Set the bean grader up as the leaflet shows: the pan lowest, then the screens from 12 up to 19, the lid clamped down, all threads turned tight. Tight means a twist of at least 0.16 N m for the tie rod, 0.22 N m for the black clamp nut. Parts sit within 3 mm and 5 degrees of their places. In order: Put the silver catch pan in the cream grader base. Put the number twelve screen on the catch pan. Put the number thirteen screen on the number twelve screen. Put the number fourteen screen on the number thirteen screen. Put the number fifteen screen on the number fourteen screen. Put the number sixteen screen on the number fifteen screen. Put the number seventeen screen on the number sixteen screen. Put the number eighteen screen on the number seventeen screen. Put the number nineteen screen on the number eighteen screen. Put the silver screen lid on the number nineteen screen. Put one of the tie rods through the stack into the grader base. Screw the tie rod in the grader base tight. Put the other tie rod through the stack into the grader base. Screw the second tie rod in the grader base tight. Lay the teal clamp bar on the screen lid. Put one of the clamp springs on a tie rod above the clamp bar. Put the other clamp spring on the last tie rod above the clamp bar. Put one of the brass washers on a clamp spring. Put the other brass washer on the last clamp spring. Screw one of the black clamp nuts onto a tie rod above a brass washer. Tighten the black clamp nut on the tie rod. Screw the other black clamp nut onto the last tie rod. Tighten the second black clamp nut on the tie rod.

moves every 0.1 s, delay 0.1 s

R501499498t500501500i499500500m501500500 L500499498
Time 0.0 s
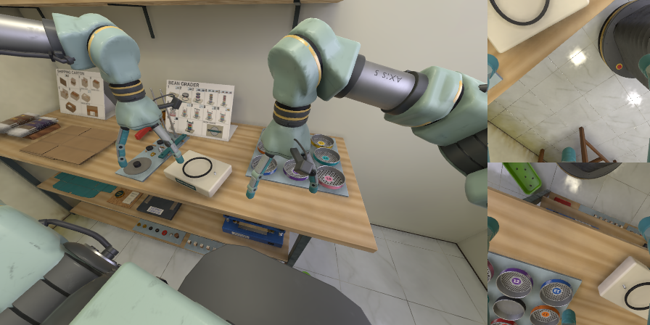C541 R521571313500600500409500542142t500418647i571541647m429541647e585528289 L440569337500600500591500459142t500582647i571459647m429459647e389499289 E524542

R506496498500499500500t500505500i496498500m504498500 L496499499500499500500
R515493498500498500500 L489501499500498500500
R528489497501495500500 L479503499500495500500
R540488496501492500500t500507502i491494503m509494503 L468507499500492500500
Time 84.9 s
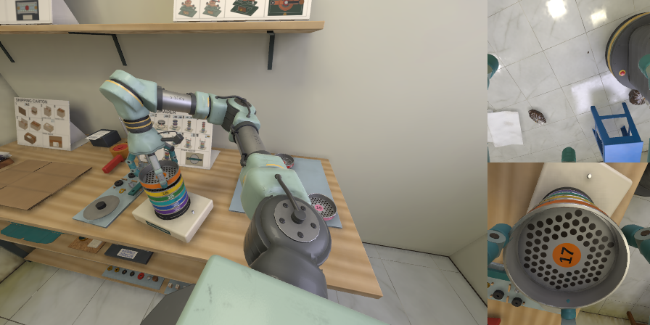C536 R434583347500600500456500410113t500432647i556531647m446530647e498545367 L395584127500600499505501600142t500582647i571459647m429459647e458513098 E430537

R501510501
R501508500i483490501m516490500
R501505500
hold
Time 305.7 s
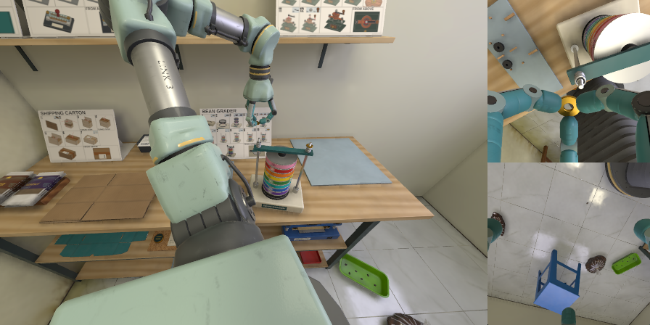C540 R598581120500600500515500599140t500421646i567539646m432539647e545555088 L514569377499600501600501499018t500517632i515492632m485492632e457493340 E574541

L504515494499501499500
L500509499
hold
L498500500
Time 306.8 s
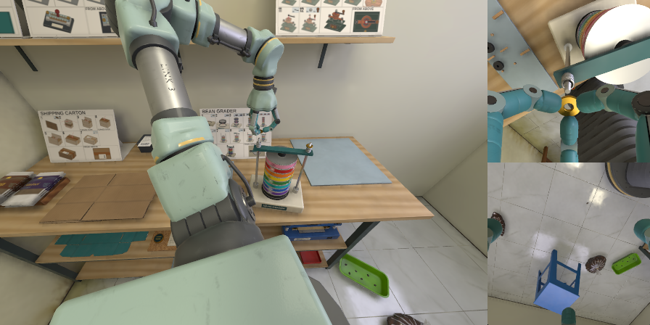C540 R598581120500600500515500599140t500421646i567539646m432539647e545556087 L515574375500600500600500498018t500517633i515492632m485492632e456495342 E574541

hold
hold
L499505500
L498510499
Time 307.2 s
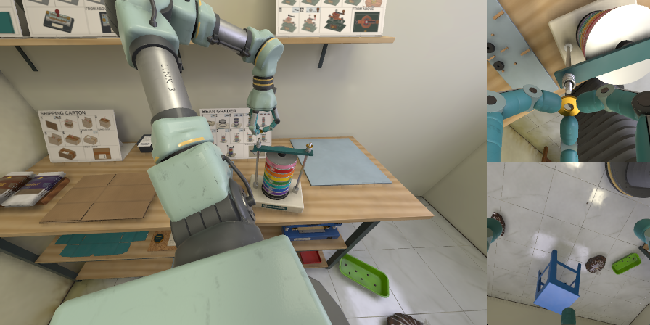C540 R598581120500600500515500599140t500421646i567539646m432539647e545555088 L515574375500600500600500498018t500517633i515492632m485492632e456495342 E574541

L498514499
L499515499
L499514499
L499511500
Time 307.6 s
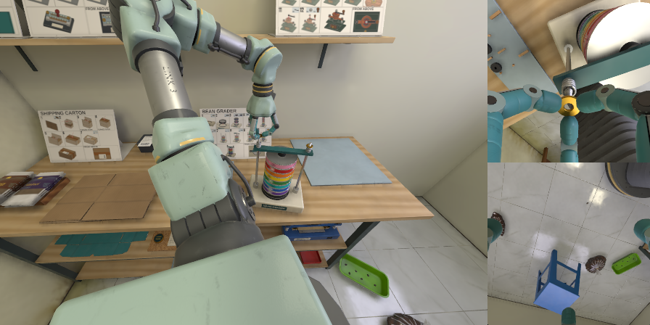C540 R598581120500600500515500599140t500421646i567539646m432539647e545556087 L515580375500600500600500498018t500517633i515492632m485492632e456498344 E574541

L499506500
hold
hold
hold
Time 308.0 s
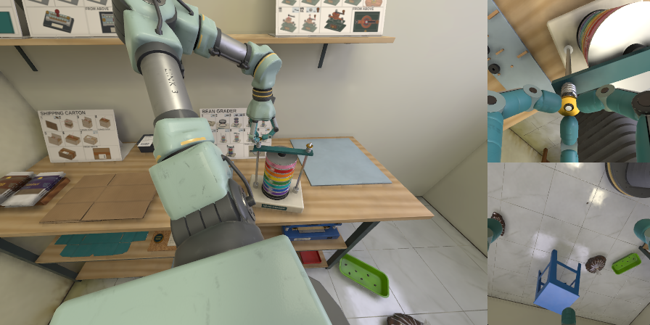C540 R598581120500600500515500599140t500421646i567539646m432539647e545555087 L515581375500600500600500498018t500517633i515492632m485492632e456498344 E574541

L498503500
L498506500t500497498i498503498
L499508500
L499506500
L499504500
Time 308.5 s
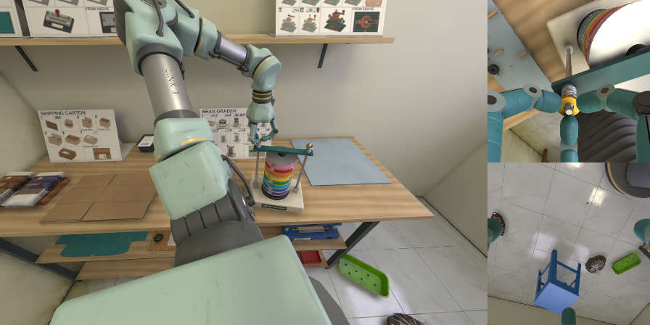C540 R598581120500600500515500599140t500421646i567539646m432539647e545556087 L515584375500600500600500498018t500517632i515492632m485492632e456500346 E574541

hold
hold
L499499499t500498499i498501499m502501499
L499498500t500499500i499500500m501500500
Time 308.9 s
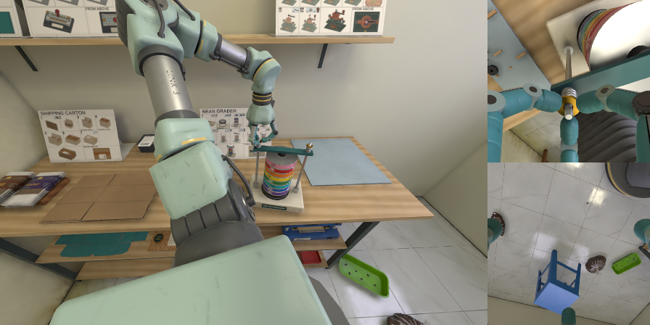C540 R598581120500600500515500599140t500421646i567539646m432539647e545556088 L515584375500600500600500498018t500517632i515493632m485492632e456500346 E574541

Lt500501500i501500500m499500500
L498496500t500503500i502499500m498499500
L498490499t500504500i503498500m496498500
L499483499t500506500i505496500m495497500
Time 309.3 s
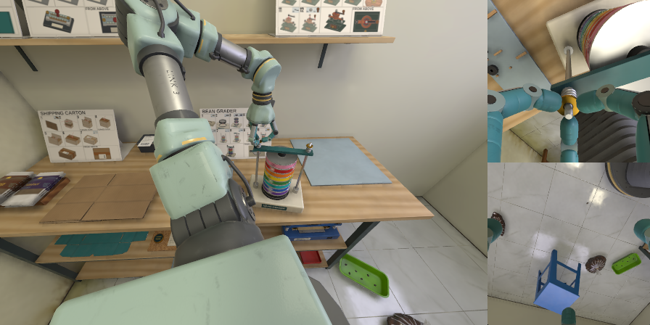C540 R598581120500600500515500599140t500421646i567539646m432539647e545556087 L515584375500600500600500498020t500518632i516492632m484492632e456499345 E574541

L499477500m496497500
L498476500
L493479501
L489484503
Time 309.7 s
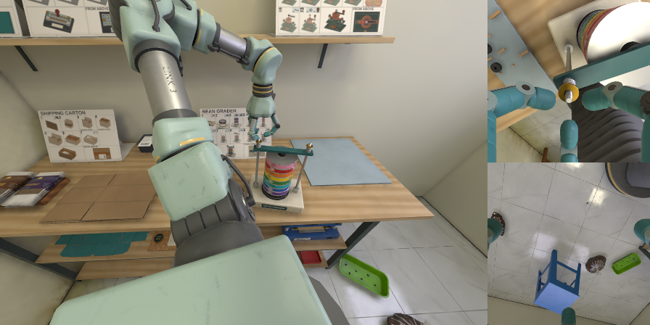C540 R598581120500600500515500599140t500421646i567539646m432539647e545556087 L515577375500600500600500498030t500523632i520489632m480489632e456497343 E574541

L486488504
L487491504
L491494502
hold
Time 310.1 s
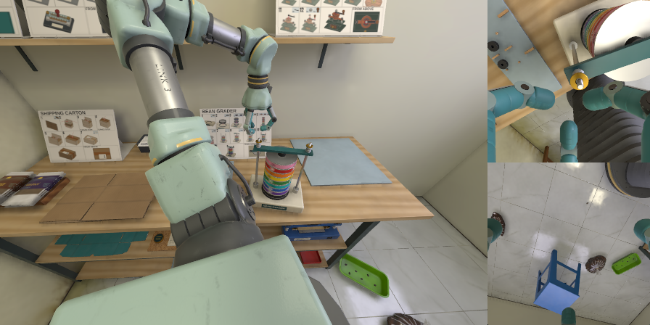C540 R598581120500600500515500599140t500421646i567539646m432539647e545556087 L511572376500600500600500498031t500523632i521489632m480488632e454495340 E574541

hold
hold
Lt500503502i502498502m498499502
Lt500514511i513492511m487492511
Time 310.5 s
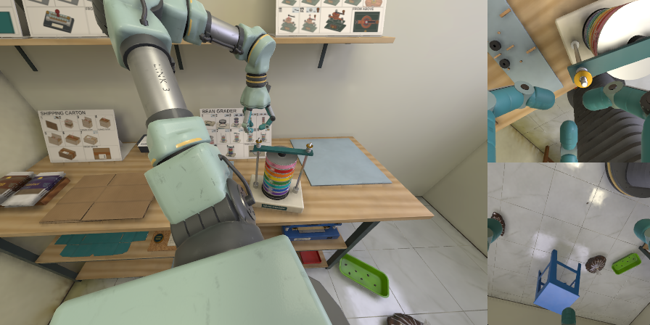C540 R598581120500600500515500599140t500421646i567539646m432539647e545555087 L510572376500600500600500498031t500523632i521489632m480488632e453495339 E574541

Lt500536516i531482516m469482516
Lt500549512i541476512m458476512
Li537479504m463479504
Lt500525498i523486498m476486498
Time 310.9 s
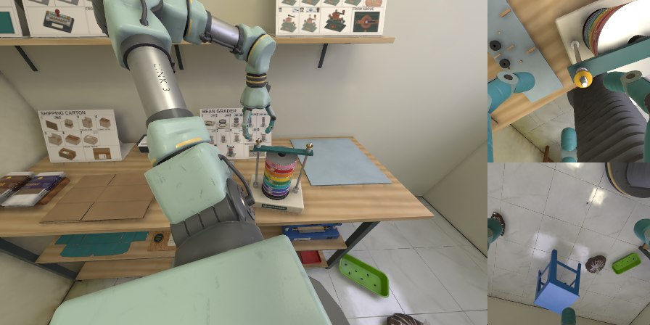C540 R598581120500600500515500599140t500421646i567539646m432539647e545555087 L510572376500600500600500498112t500565649i555469649m445468649e453495339 E574541

hold
Lm496498499
hold
L496502501500499500500t500488500i493504500m508504500
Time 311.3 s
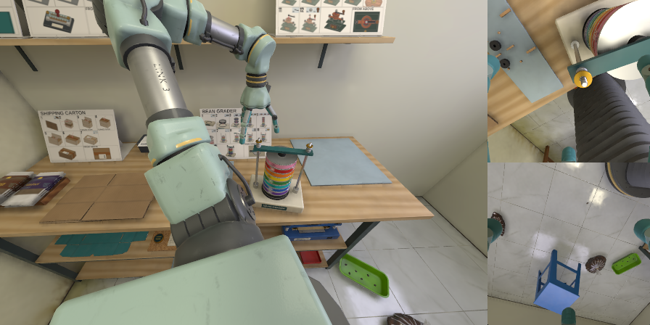C540 R598581120500600500515500599140t500421646i567539646m432539647e545555087 L510572376500600500600500498142t500581647i570459647m429459647e453495339 E574541

L492507504500498500500t500487500i490506500m511506500
L486516509500496500500t500489500i490506500
L480524516500494500500t500493499i491505499m509505499
L474533524500490500500t500495500i491506500m510506500
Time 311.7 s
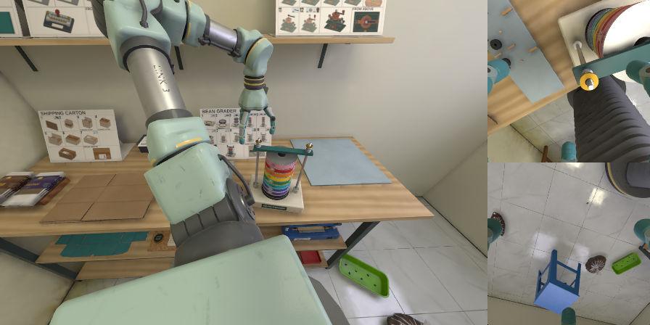C540 R598581120500600500515500599140t500421646i567539646m432539647e545556088 L507576378500600500600500501122t500568647i560465647m440465647e451497341 E574541

L469540531501486500500t500495500i491506500m510506500
L465544533501484500500t500495500i490506500m511506500
L463544530501483500500t500493500i490506500m510506500
L462542523500483500500t500493500i490506500m510506500
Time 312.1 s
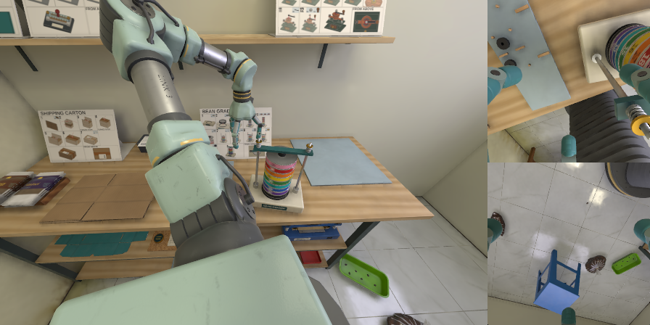C540 R598581120500600500515500599140t500421646i567539646m432539647e545556087 L498589388500600500599500516103t500563647i550471647m450471647e449503344 E574541

L461539514500483500500t500492500i490506500m510506500
L461537506500484501500t500492500i490506500m510506500
L461534499501484501500t500491500i489506500m510506500
L461533494501484501500t500492500i489506500m510506500
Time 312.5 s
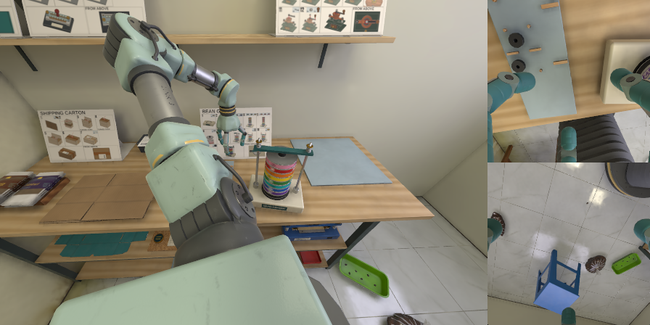C540 R598581120500600500515500599140t500421646i567539646m432539647e545555087 L483606394500600499592500539075t500552647i537479647m464479647e444512347 E574541

L461533491501484500500t500489500i494503500m506503500
L462535490500485500500t500488500i495503500m505503500
L463536491500485500500t500488500i497502500m503502500
L465538493500486500500t500499499i497502499
